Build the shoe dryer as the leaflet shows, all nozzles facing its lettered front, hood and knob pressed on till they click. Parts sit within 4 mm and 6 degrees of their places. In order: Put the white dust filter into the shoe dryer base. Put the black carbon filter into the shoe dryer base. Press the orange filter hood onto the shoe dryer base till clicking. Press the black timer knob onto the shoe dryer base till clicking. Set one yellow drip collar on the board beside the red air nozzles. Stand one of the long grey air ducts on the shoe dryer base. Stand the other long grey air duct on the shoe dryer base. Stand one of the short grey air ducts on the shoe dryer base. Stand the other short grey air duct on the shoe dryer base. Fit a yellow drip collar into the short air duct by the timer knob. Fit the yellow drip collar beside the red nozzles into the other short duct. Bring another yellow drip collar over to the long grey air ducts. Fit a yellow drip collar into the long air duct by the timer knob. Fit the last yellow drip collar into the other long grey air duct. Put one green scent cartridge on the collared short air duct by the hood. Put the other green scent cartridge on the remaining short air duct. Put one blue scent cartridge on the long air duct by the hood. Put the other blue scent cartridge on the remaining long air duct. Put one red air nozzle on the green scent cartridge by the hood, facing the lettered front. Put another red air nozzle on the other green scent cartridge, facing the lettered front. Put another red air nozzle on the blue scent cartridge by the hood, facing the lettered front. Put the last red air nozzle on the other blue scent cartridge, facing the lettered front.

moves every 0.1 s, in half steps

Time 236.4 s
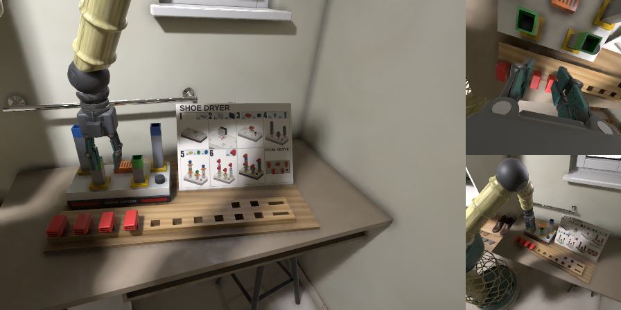C530 R418610414500600501598500519044e475456365

R459562424e424494537
R460560426e409496540
R462560429e391498542
R468560442e385504541
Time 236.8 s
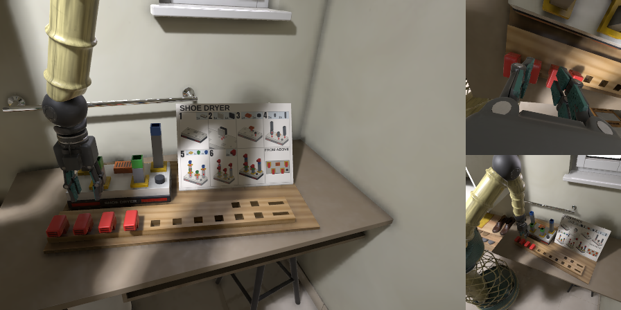C530 R410624398500600501598500519044e454455374

R476554458e383510538
R486544476e405514530
R495532489e438516522
R499520496e478514515
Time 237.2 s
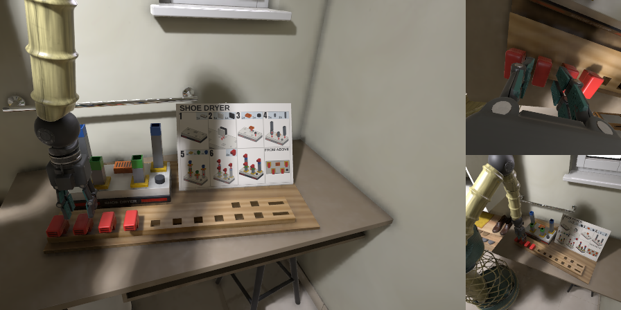C530 R407633393500600501598500519044e433457381

R501510497e507512507
R500504500e511506502
Re506502501
hold
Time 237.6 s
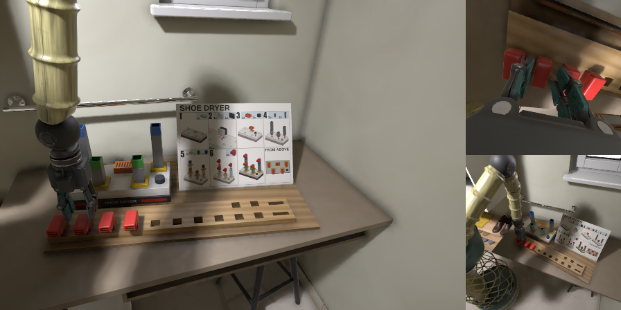C530 R407634393500600501598500519044e434459382

hold
hold
hold
R500500500
R502500499
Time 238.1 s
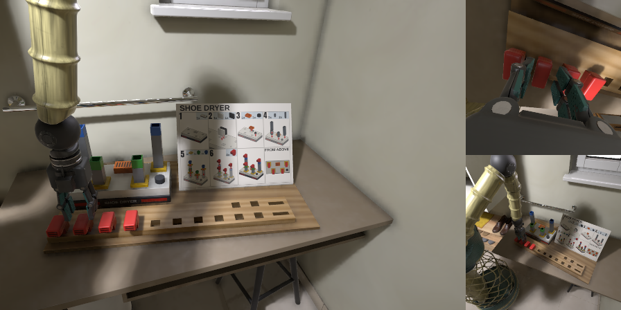C530 R407634393500600501598500519044e434459382

hold
R500500500
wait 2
R497514499e518518509
R497528499e539536519
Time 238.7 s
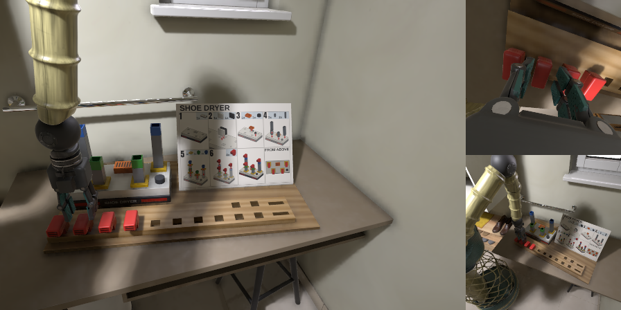C530 R407634393500600501598500519044e435461383

R497536499e533542524
R501534502
R500528500
R499520498
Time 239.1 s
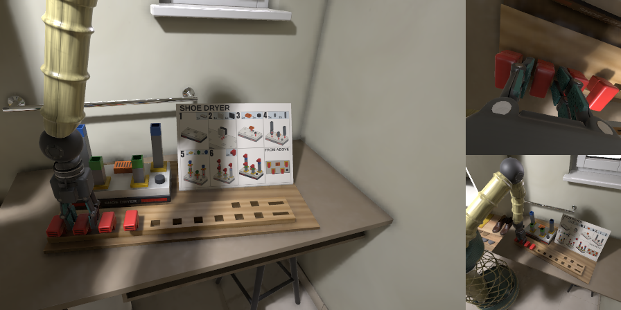C530 R407642393499600501598500519044e440469387

R500510500
hold
hold
R499500498500500500482
